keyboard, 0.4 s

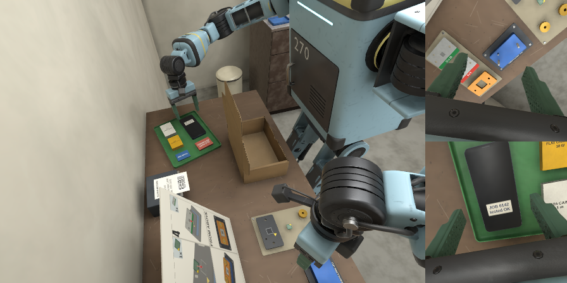R -179 616 744, 9 98 -15, -86 0 -51, 82. L 146 480 140, 1 100 -1, 74 0 67, 70. Base. Camera 1505, -8 74 67, 99 11 0

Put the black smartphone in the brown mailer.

R> f46 s2
